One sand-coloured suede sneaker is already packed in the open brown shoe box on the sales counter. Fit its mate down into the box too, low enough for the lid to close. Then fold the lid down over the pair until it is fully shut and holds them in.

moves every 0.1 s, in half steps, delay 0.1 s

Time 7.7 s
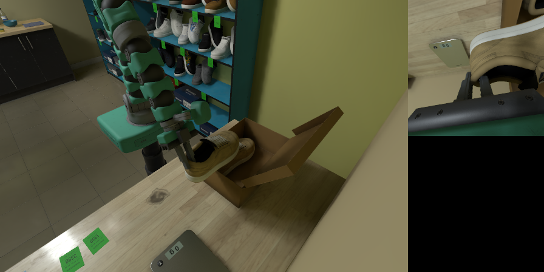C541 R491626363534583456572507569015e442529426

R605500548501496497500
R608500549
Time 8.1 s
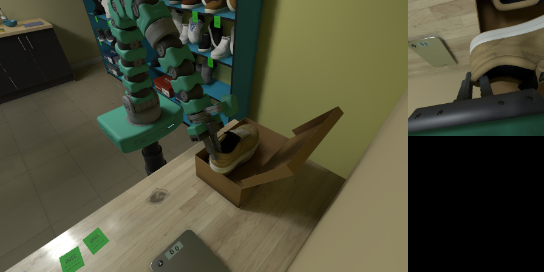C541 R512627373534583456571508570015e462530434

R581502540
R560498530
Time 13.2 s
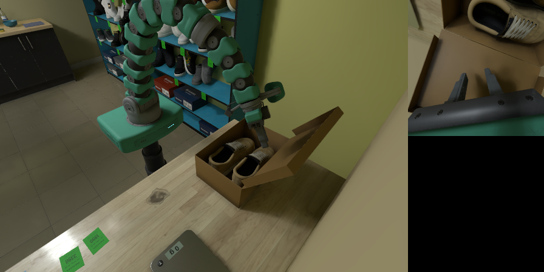C541 R551621382537584461520534592038e484532435

R549444509490468516540
R549446509490466516536
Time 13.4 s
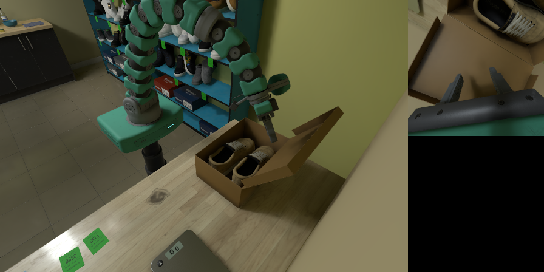C541 R556614383537585462507538592083e486531435

R550450511489466514500
R550450511491466513500
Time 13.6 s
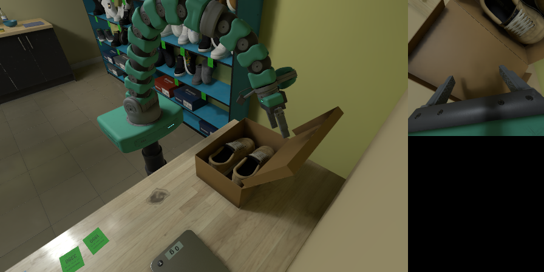C541 R561609384536586464493542591110e488530434

R548452511491468513500
R550450511489468514500
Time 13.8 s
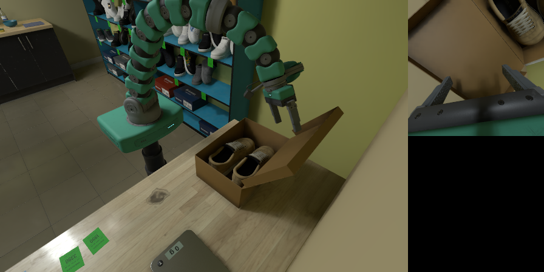C541 R566604385536587465480543588110e492530434

R552452510489466514500
R551460508489466514500
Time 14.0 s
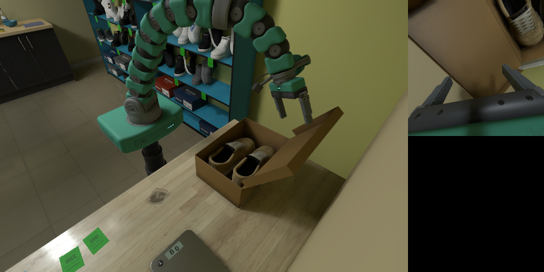C541 R571599386535587466467545583110e496531434

R550476502489468514500
R550514488489468514500
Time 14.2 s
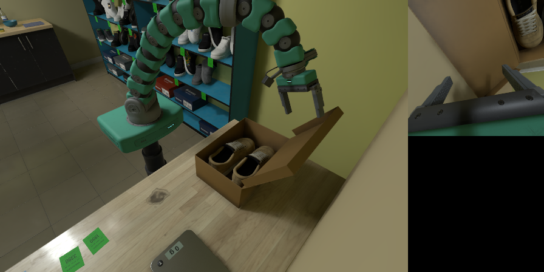C541 R577595386535588468455546576110e502533434

R548546471491472513500
R537562468493480508500
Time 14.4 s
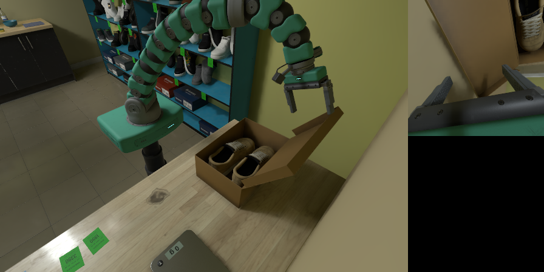C541 R582598385534589469444546569110e509539432

R526564476496488504500
R515562481
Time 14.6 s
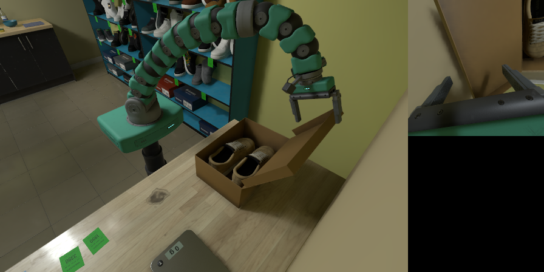C541 R586605381533589469438545564110e512544430

R515558486
R509544491
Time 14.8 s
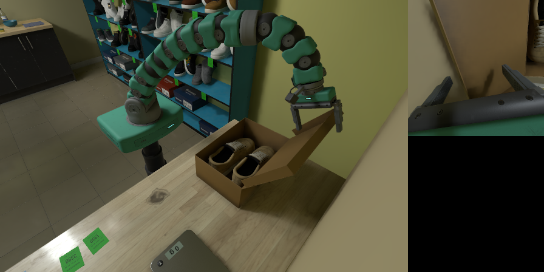C541 R588612379532589469437545563110e515548429

R504528496
R502514499
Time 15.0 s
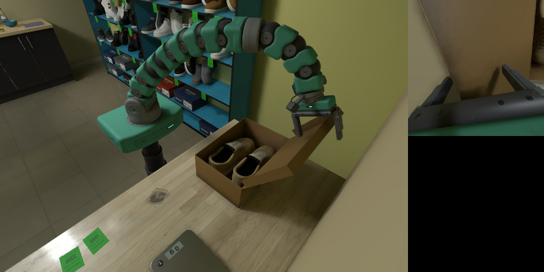C541 R589616378533589469437545563110e515550428

hold
hold
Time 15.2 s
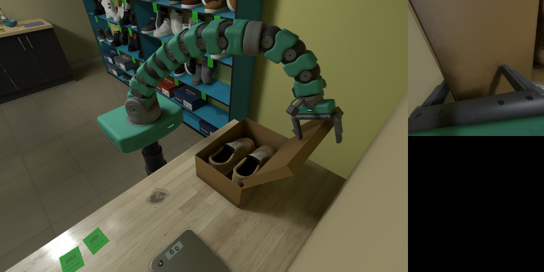C541 R589617378533589469437545563110e515550428

hold
R489496510498500501500
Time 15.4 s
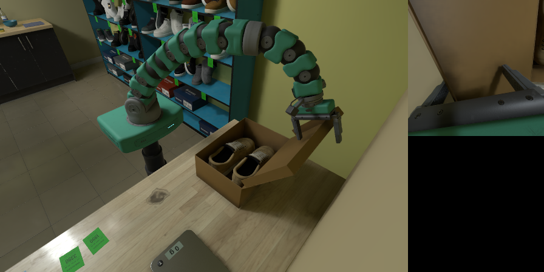C541 R589617378533589469437545563110e515550428

R478492522
R467478532
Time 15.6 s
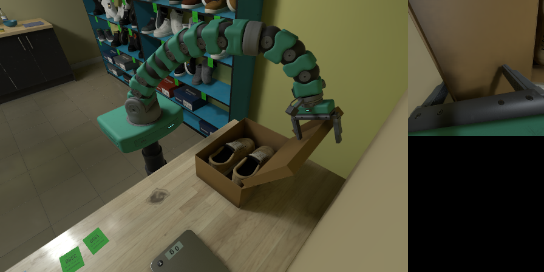C541 R588617379533589468437546563110e513548429

R462466535
R456462542
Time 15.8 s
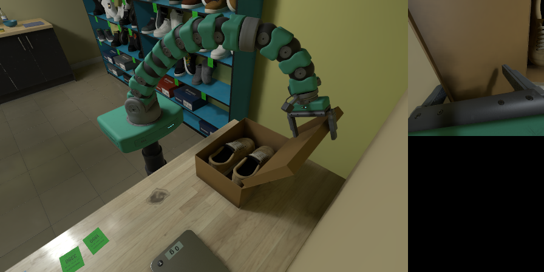C541 R585615383533589468437546563110e509543432

R453460544501500502500
R446460552
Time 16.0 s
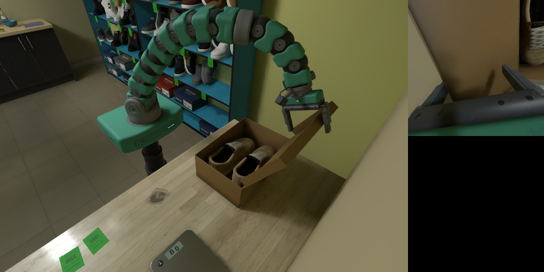C541 R580611387533589468437546563110e504538435

R441462557
R432472566500500500500
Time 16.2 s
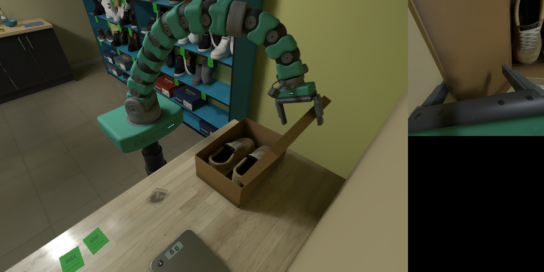C541 R574607393533589468437546562110e498532439

R428482570
R423500575500500500500
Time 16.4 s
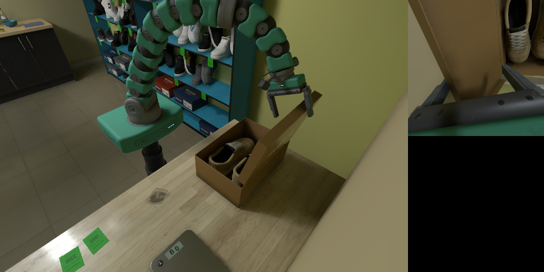C541 R567605400533588467437547562110e490527444

R424512576499500498479
R425528574497500499500
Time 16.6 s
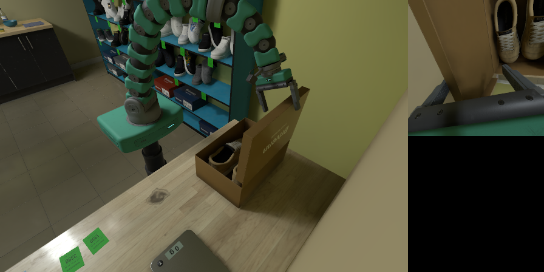C541 R559606408534588466437548562110e483524451

R428542570497500499500
R436560564498500496500
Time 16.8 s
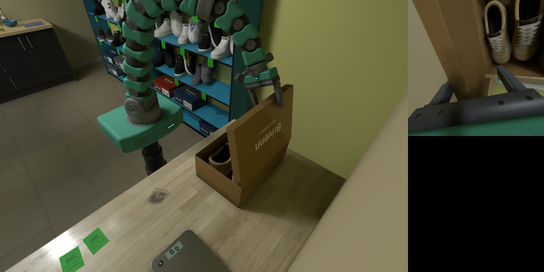C541 R552609415535587465438550561089e478524458

R442574558498500496500
R449582550499500498500
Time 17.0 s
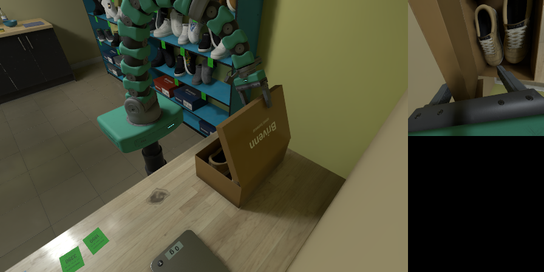C541 R545616422537586464439552560089e475526466

R455584545499500498500
R465578533
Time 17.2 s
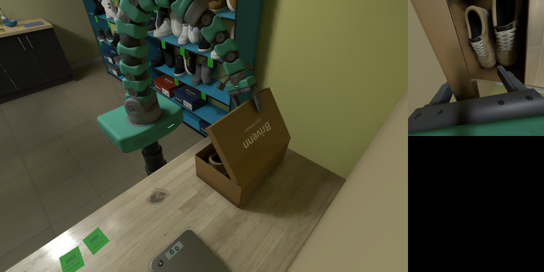C541 R540625427538585463440553559089e476530472

R472568525
R482552518
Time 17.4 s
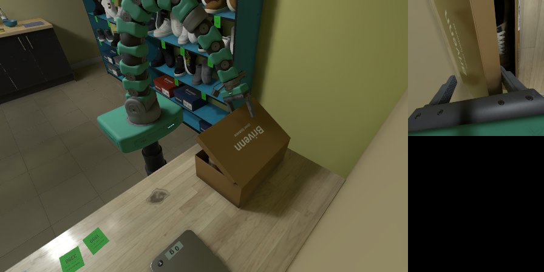C541 R537633430538584462440554559089e478534475

R486536512
R495514507
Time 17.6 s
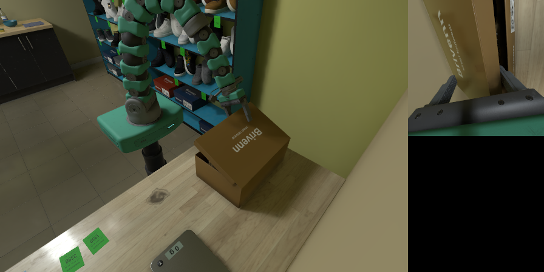C541 R535639432538585462440553559089e479536477

hold
R500498500
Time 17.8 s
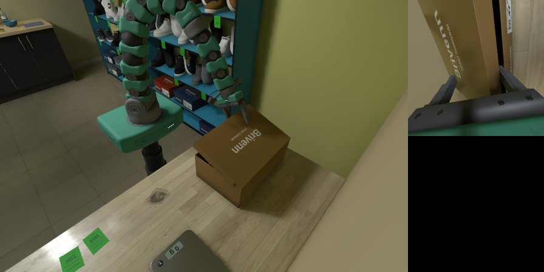C541 R535640432538585463440553560089e479537477

hold
hold
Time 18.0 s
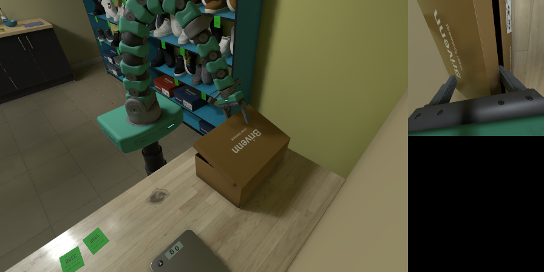C541 R535640432538585463440553560089e480537477

hold
R492504506
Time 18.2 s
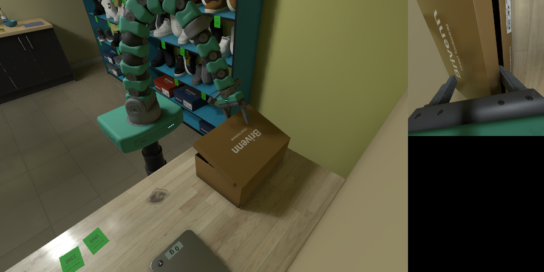C541 R535640432538585463440553560089e480537477

R487512513
R487524513
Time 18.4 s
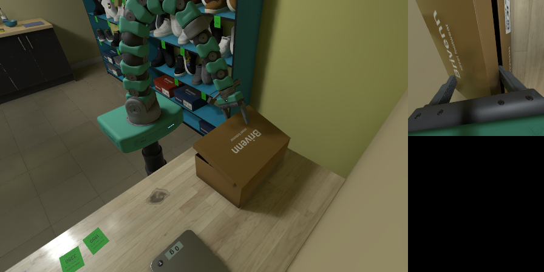C541 R534641433538585463440553560089e479537478

R492532506
R496534502
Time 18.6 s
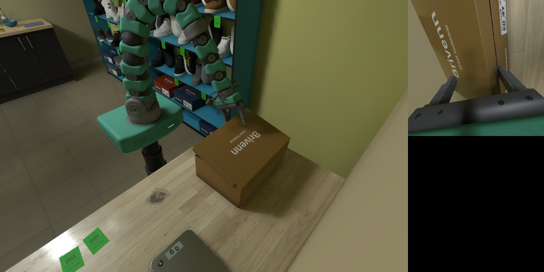C541 R533645434538585463440553560089e481540480

R498528501
R500524500
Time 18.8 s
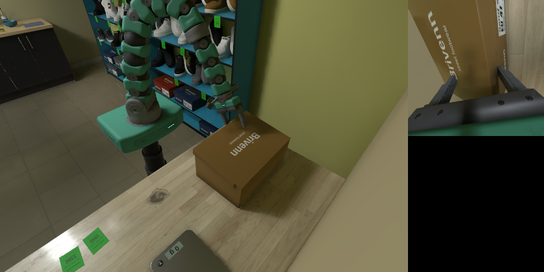C541 R533649434538585463440553560089e483542480

R500522500
R503516501
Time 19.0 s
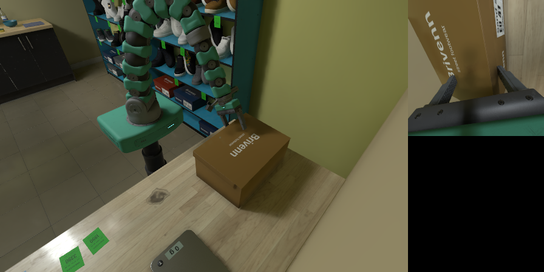C541 R533651434538585463440553560089e485544481

R501510502
R500506500
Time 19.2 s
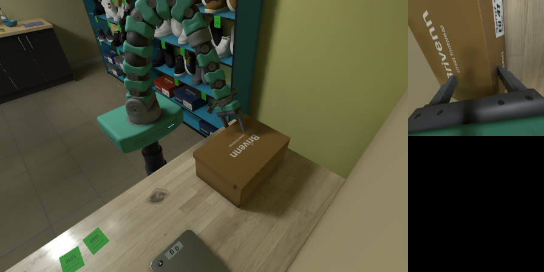C541 R533653434538585463440553560089e486546481

R500506500
R500506500
